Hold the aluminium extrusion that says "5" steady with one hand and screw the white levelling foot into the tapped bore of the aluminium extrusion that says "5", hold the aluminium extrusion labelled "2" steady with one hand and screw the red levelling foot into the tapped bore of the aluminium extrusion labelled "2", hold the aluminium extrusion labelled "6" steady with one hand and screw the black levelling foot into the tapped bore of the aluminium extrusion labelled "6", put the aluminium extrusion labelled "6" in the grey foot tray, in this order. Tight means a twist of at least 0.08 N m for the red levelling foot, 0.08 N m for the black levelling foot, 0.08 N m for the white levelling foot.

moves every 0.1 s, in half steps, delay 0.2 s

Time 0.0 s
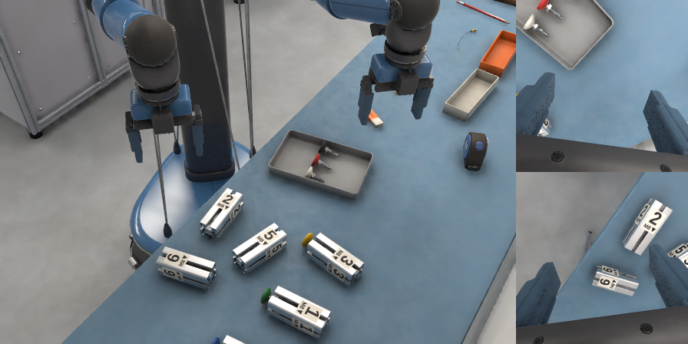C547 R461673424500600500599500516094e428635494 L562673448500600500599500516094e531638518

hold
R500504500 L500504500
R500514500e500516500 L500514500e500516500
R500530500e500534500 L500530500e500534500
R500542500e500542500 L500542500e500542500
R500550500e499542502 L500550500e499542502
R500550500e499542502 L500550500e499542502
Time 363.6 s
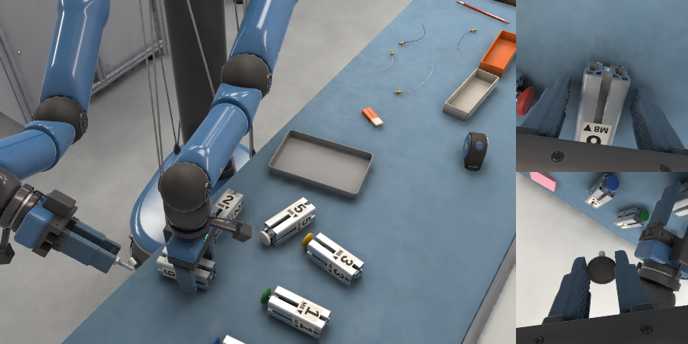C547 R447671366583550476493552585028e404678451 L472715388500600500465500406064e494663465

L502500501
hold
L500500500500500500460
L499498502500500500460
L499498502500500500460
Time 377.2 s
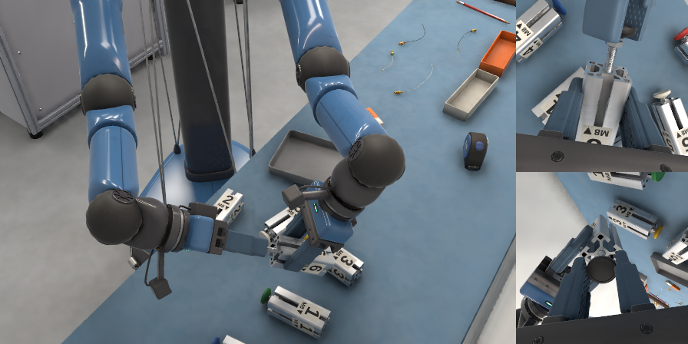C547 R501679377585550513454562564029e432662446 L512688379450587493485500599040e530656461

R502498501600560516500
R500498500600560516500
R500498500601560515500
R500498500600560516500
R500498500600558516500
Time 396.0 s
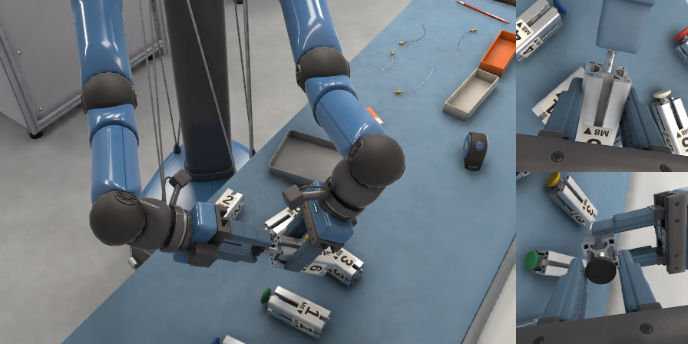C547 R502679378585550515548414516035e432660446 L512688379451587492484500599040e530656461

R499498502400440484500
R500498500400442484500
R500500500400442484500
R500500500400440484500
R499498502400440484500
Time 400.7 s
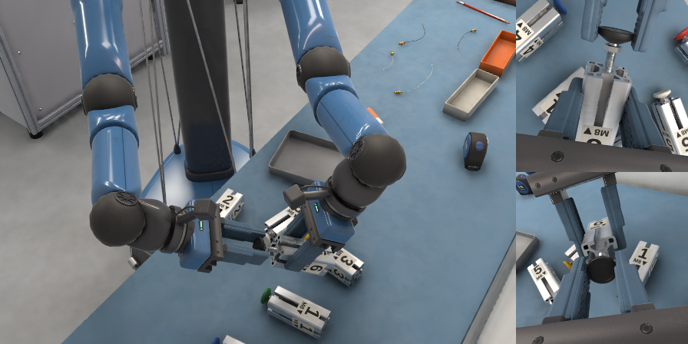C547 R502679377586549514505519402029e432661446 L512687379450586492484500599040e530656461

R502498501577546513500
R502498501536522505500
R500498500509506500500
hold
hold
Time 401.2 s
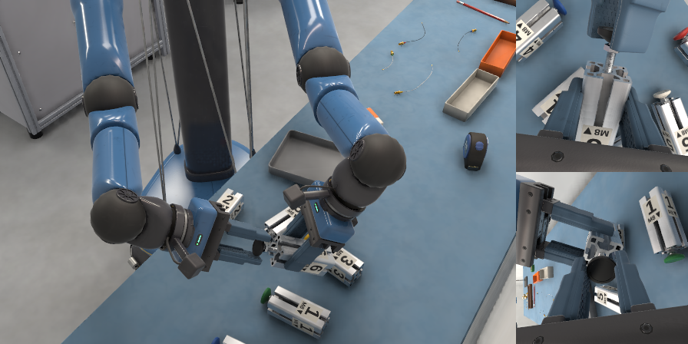C547 R502680377586550513464576446029e432662447 L512688379450586492484500599040e530656461

R502496501500500500506
hold
R501498503
hold
hold
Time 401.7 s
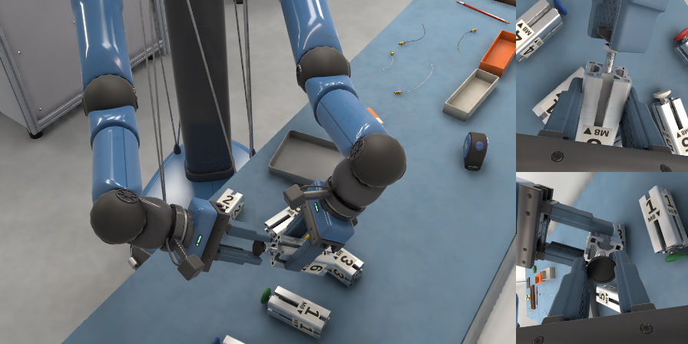C547 R502679377586550513463576447029e432662447 L512687379450586492484500599040e530656461

hold
R500500500477486497500
R500500500436462489500
R499498502409446484500
R499500502402442485500
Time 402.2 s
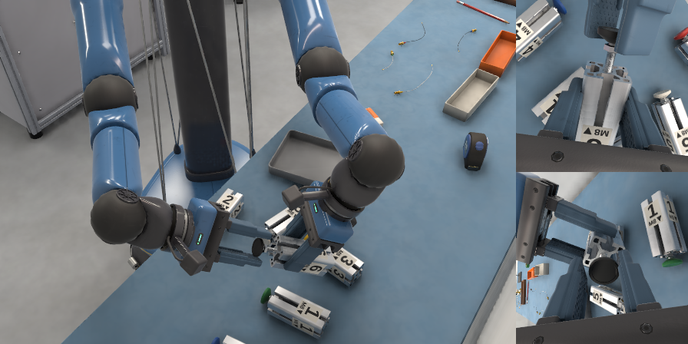C547 R502679377586550513467573440035e433662447 L512688379451587492484499599040e530656461

R499498502400442484500
R499498502400440484500
R499500502400440484500
R499500502400440484500
R499500502400440484500
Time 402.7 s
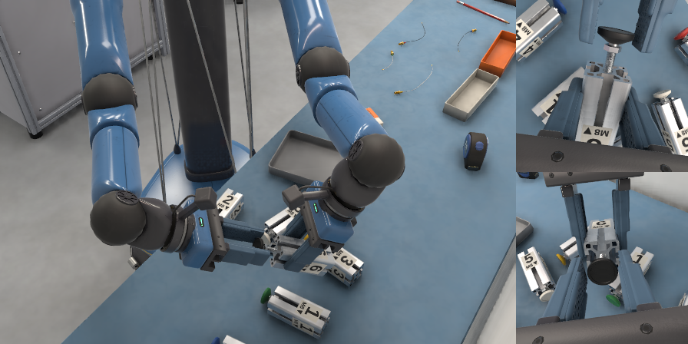C547 R502679378586550514520493402035e433661446 L512688379451587492484500599040e530656461

R499498502400440484500
R499498502400440484500
R500498500401442482500
R500500500401442482500
R499500502400440484500
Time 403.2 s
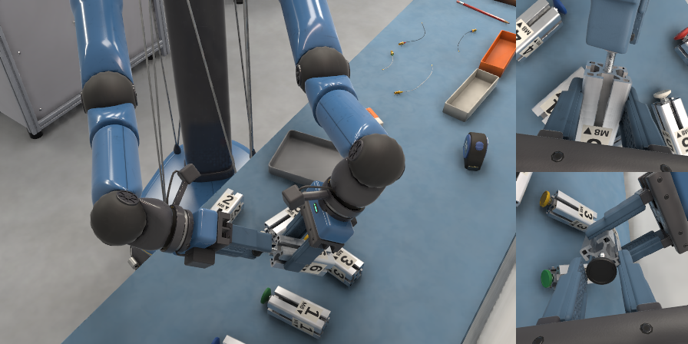C547 R502680378585551515553417483035e433659446 L512688379451587492484500599040e530656461

R499498502400440484500
R500498500400440484500
R500500500400442484500
R500498500400442484500
R499500502400442484500
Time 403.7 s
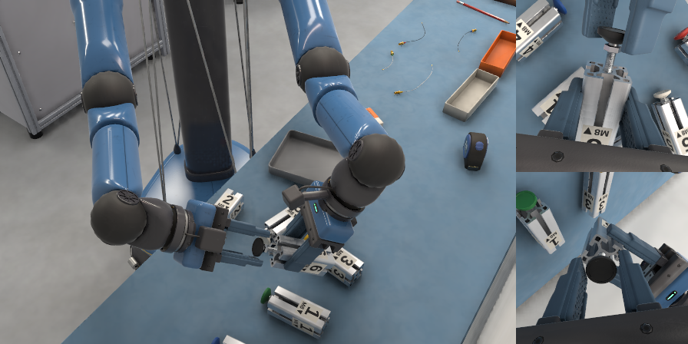C547 R502680377584552514520444581035e433659446 L512688379451587492484500599040e530656461

R499500502400442484500
R500500500400440484500
R500498500400440484500
R500498500400442484500
R499500502400442484500
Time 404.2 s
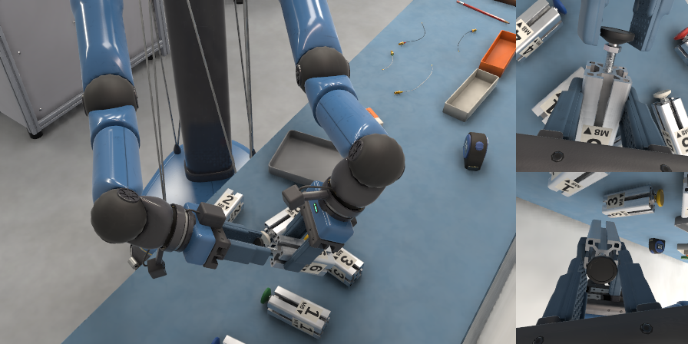C547 R502680377585551513465535587035e433662447 L512688379451587492484500599040e530656461

R499498502400440484500
R499498502400440484500
R500498500423454487500
R500498500464480495500
hold
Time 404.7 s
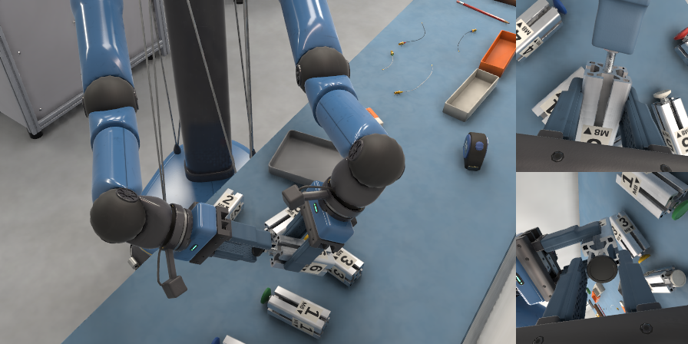C547 R502680377585551513449586497035e432663447 L512688379451587492484500599040e530656461

R499500502500500500500
R499500502
hold
R500498500500500500492
hold
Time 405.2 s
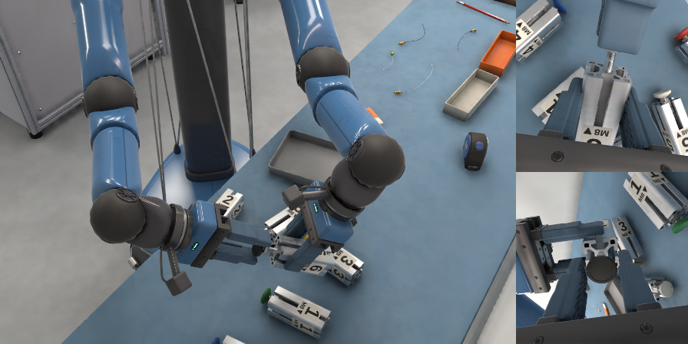C547 R502680377585551512451586488035e432663447 L512688379451587492484500599040e530656461

hold
hold
R499498502523514503500
R499498502562536510500
R499498502589552515500
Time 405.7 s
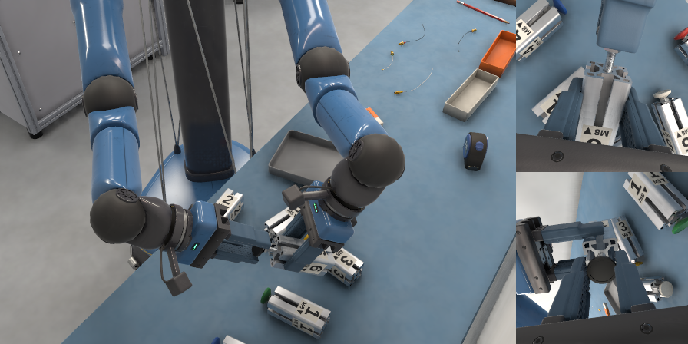C547 R502680377585551512450586490029e432662447 L512688379451587492484500599040e530656461

R501498503600558516500
R501498503600560516500
R501498503600558516500
R499498502600558516500
R500498500600558516500
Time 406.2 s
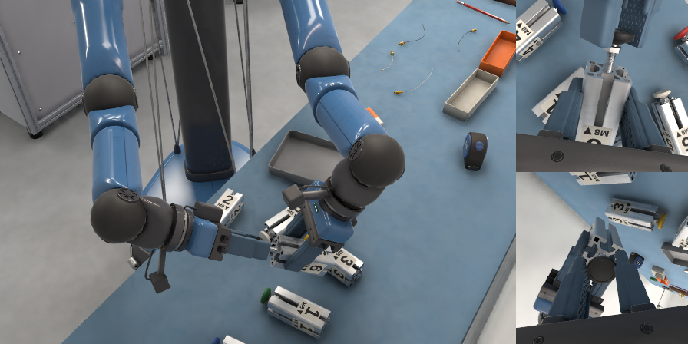C547 R502680377585551513459547579029e433662447 L512688379450587493484500599040e530656461

R500500500600560516500
R499498502600560516500
R499498502599558518500
R502498501600558516500
R502498501600560516500
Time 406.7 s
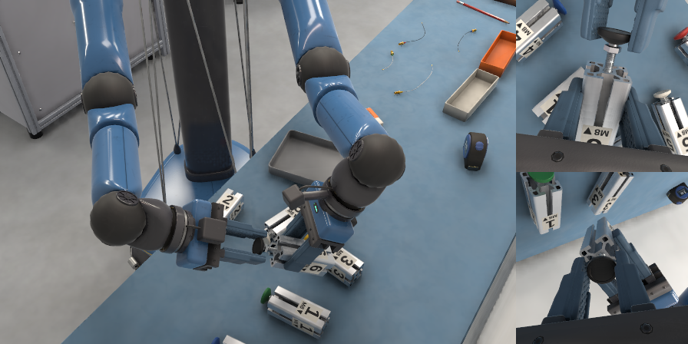C547 R502680378585551515512454588029e433660446 L512688379450586492484500599040e530656461

R499498502599558518500
R499498502599558518500
R500498500600560516500
R500498500600560516500
R500498500599558518500
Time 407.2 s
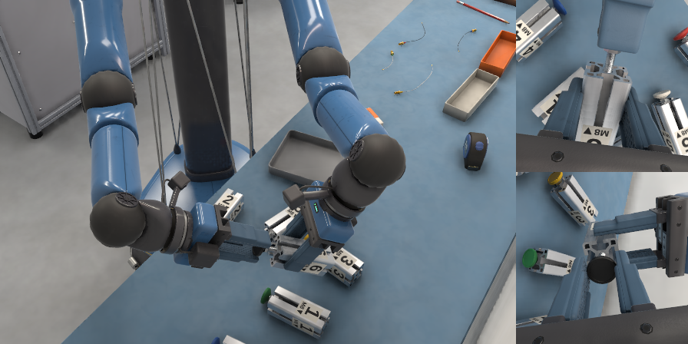C547 R502680378585550515551414498029e433659446 L512688379450586492484500599040e530656461

R500498500600558516500
R502498501600560516500
R499498502597558517500
R499498502600558516500
R500500500600560516500
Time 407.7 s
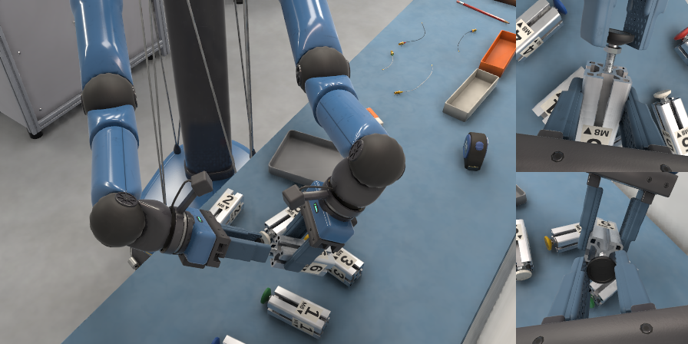C547 R502680377586549514532470410029e432661446 L512688379450586492484500599040e530656461

R500498500600560516500
R500498500600558516500
R500498500600558516500
R502498501577546513500
R501498503535522507500
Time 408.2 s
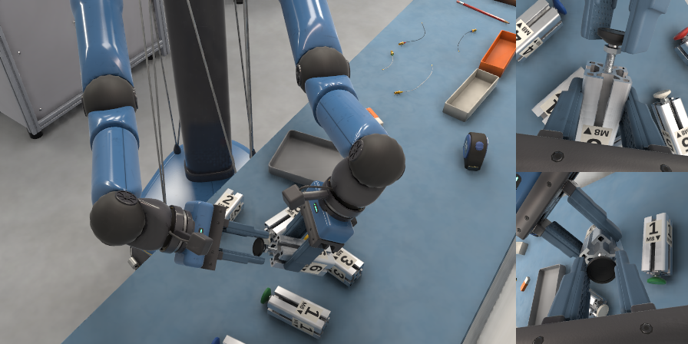C547 R502680377586549513477560424029e432662447 L512688379450586492484500599040e530656461

hold
R499500502500500500500
hold
R500498500
hold
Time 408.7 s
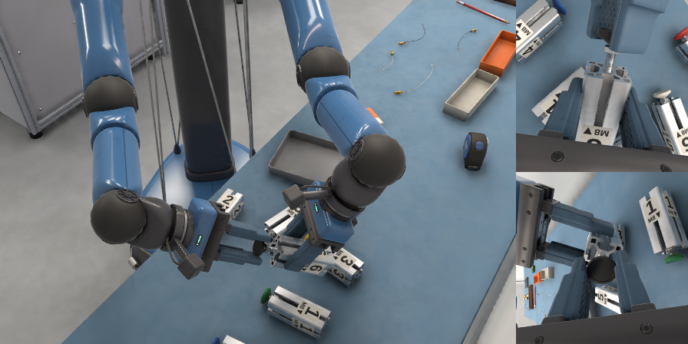C547 R502680377586550513464576445029e432663447 L512688379450586492484500599040e530656461

hold
R499498502500500500506
hold
hold
hold
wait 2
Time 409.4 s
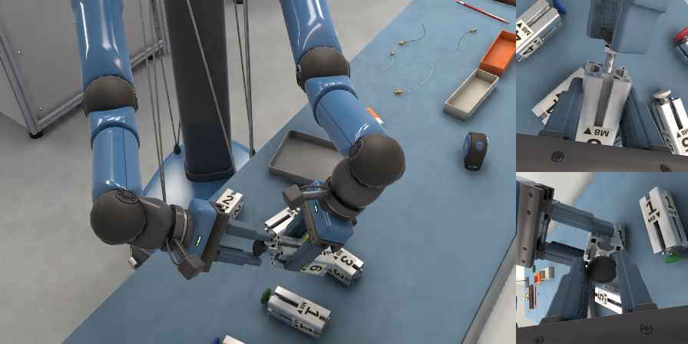C547 R502680377586550513464576445031e432662447 L512688379450586492484500599040e530656461

R500500500477486497500
R501500503436462489500
R501498503409446484500
R499498502402442485500
R500498500400442484500
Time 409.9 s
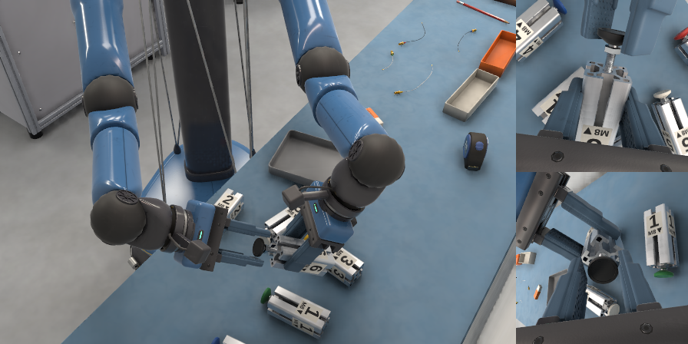C547 R502680378586549513481555419035e432662447 L512688379451587492484500599040e530656461

R499500502400442484500
R499498502400442484500
R499498502400440484500
R499498502400440484500
R499500502400442484500
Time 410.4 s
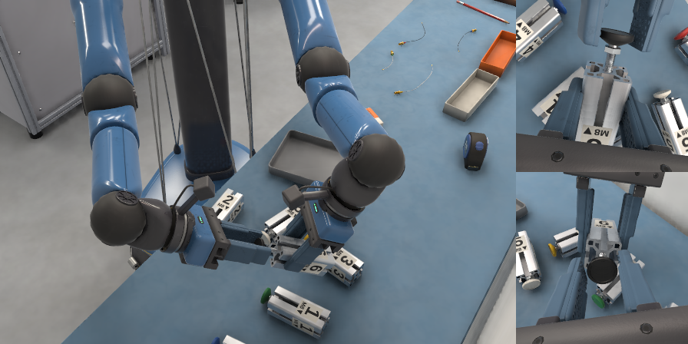C547 R502680378586550514535464413035e432661446 L512688379451587492484500599040e530656461

R499500502400440484500
R500500500402440485500
R500498500400442484500
R501498503400442484500
R499500502400440484500
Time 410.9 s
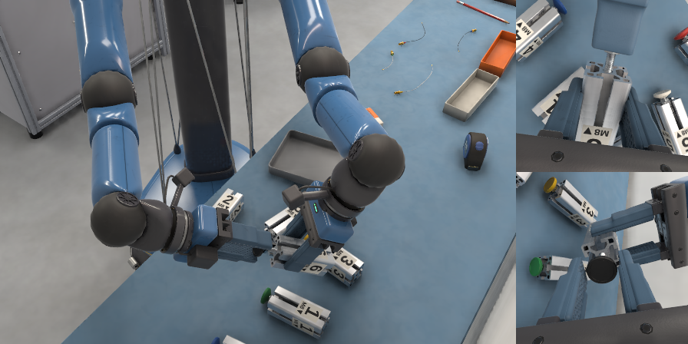C547 R502680377585551515551414506035e433659446 L512688379451587492484500599040e530656461

R500500500400440484500
R500498500400442484500
R500498500400442484500
R499500502400440484500
R499498502400440484500
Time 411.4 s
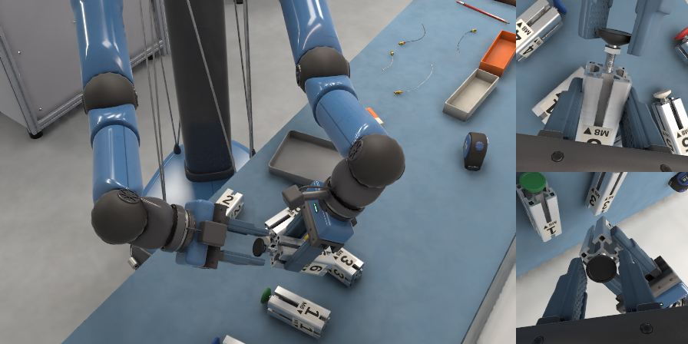C547 R502680377585552514509461592035e433660446 L512688379451587492484500599040e530656461

R500498500400442484500
R500498500402442485500
R500500500400440484500
R502498501400440484500
R499498502400442484500
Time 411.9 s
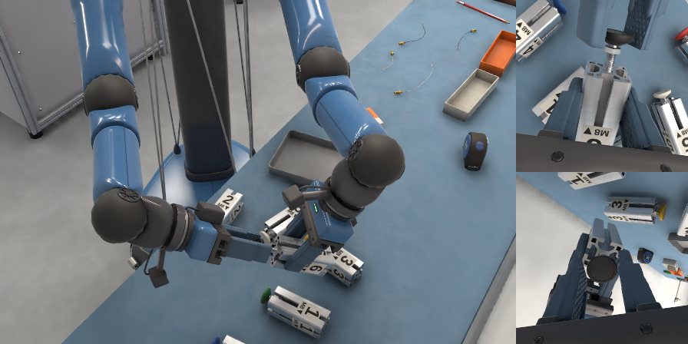C547 R502680377585552513457552574035e433662447 L512688379451587492484500599040e530656461

R499498502400442484500
R500498500423454487500
R500498500463478492500
hold
hold
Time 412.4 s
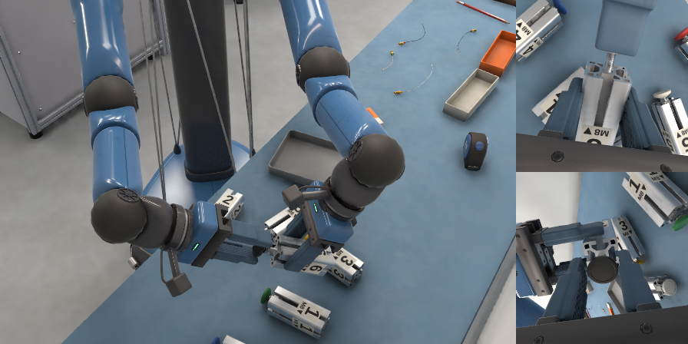C547 R502680377585551513451586488035e433662447 L512688379451587492484500599040e530656461

hold
R501498503500500500492
hold
hold
hold
R499498502522514505500
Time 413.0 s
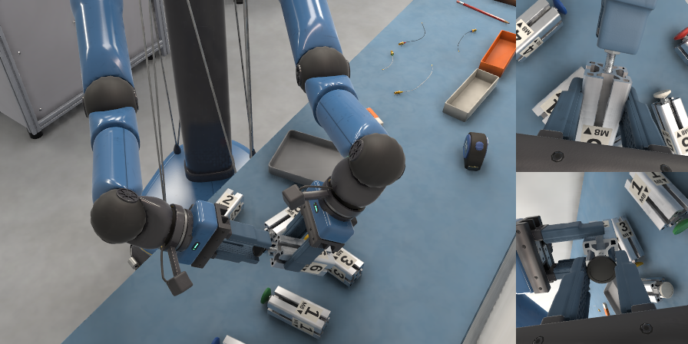C547 R502680377586550512451586487029e432663447 L512688379451587492484500599040e530656461

R499498502564538511500
R502500501592552514500
R502500501598558515500
R499498502599558518500
R499498502600558516500
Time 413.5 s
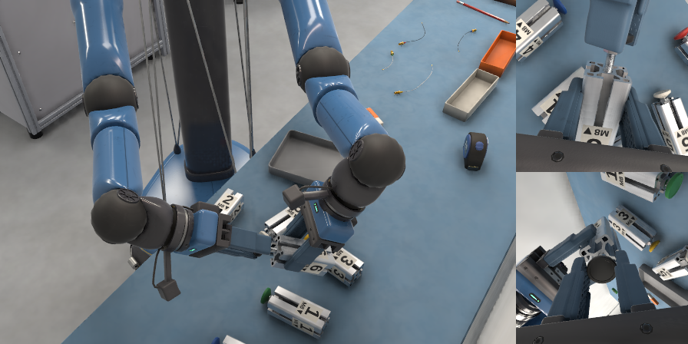C547 R502680377585551513448578534029e433662447 L512688379450587492484500599040e530656461

R501498503600560516500
R501498503600558516500
R501498503600558516500
R502498501600558516500
R502498501600558516500
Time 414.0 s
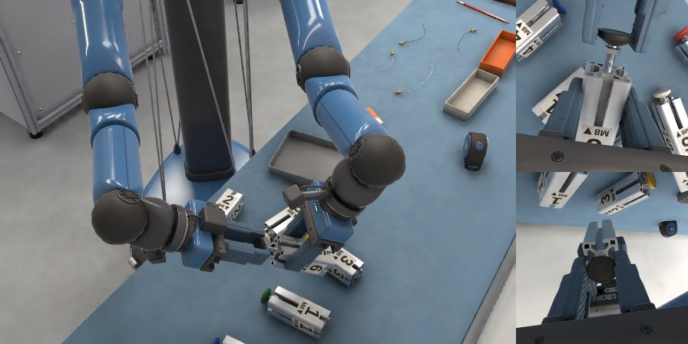C547 R502680378585552514483501599029e433660446 L512688379450587492484500599040e530656461

R499498502600558516500
R499498502600560516500
R502498501599560518500
R502498501600558516500
R502498501600558516500
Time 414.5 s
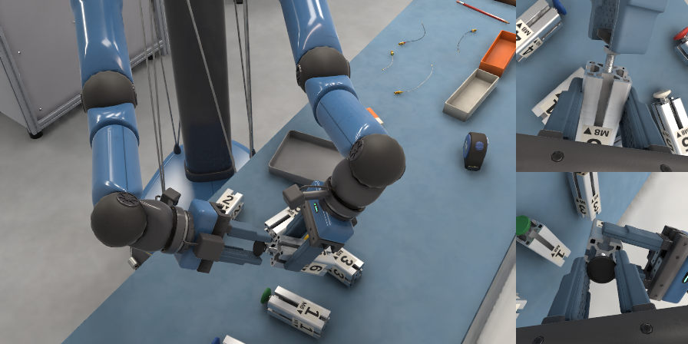C547 R502680378585550515541419541029e433659446 L512688379450586492484500599040e530656461

R499498502600558516500
R499498502600560516500
R500498500600560516500
R502498501600558516500
R502498501600558516500
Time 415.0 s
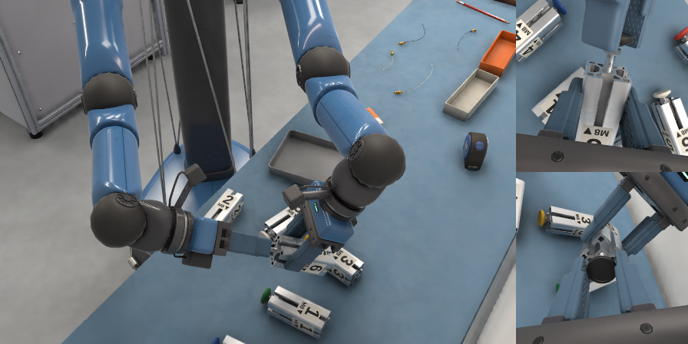C547 R502680378586549514546438437029e432660446 L512688379450586492484500599040e530656461

R502498501600558516500
R500498500600560516500
R500498500600560516500
R500498500600560516500
R500498500600558516500
